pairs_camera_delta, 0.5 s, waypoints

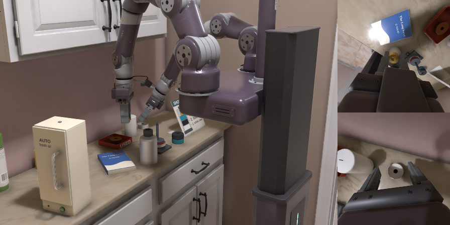R -124 18 1876, -56 77 31, 12 -29 95, 75. L -159 22 1448, 2 96 28, 10 -28 96, 27. Base. Camera 614, -1 -96 -29

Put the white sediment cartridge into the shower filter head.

R: position x=-3 y=+37 z=+13 rotation rx=-0.2 ry=+0.0 rz=-0.1 | L: position x=+0 y=+0 z=+0 grip=-6 | base forward=+0 left=+0 turn_left=+0.0
